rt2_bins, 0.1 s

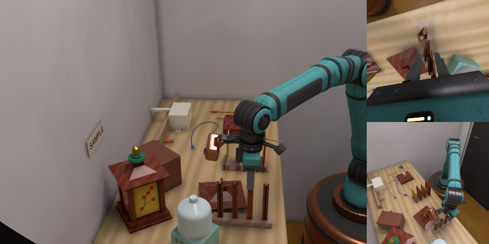R 711 433 967, 0 0 -100, 26 97 -1, 32. Camera 984 1448 1723, -7 -88 -46, -99 10 -5

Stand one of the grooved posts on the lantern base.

0 128 128 121 128 128 128 181
